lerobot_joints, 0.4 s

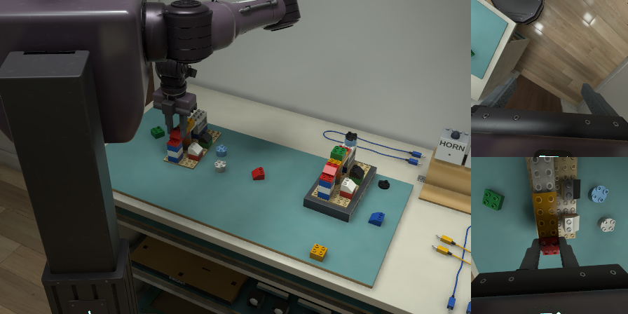R joints 81 45 -109 114 -69 -16 3, 371 -171 106, 0 0 -100, -45 -89 1, 30. L joints -12 138 20 106 -75 45 126, 432 353 456, 0 0 -100, 0 100 0, 110. Torso joints 838. Base. Camera -922 -262 991, 80 -5 -60, -5 -100 1
{"right_j1.pos": 80.5, "right_j2.pos": 45.4, "right_j3.pos": -109.4, "right_j4.pos": 113.6, "right_j5.pos": -68.5, "right_j6.pos": -16.4, "right_j7.pos": 2.9, "right_grip.pos": 28, "left_j1.pos": -12.1, "left_j2.pos": 137.8, "left_j3.pos": 19.9, "left_j4.pos": 106.4, "left_j5.pos": -75.3, "left_j6.pos": 44.5, "left_j7.pos": 126.4, "left_grip.pos": 100, "t1.pos": 837.9, "forward.pos": 0.0, "left.pos": 0.0, "turn_left.pos": 0.0}

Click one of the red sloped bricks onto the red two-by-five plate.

{"right_j1.pos": 80.0, "right_j2.pos": 45.5, "right_j3.pos": -109.6, "right_j4.pos": 113.2, "right_j5.pos": -68.0, "right_j6.pos": -16.8, "right_j7.pos": 2.3, "right_grip.pos": 0, "left_j1.pos": -12.2, "left_j2.pos": 137.8, "left_j3.pos": 20.0, "left_j4.pos": 106.3, "left_j5.pos": -75.3, "left_j6.pos": 44.5, "left_j7.pos": 126.4, "left_grip.pos": 100, "t1.pos": 837.8, "forward.pos": -0.1, "left.pos": 0.0, "turn_left.pos": 0.0}
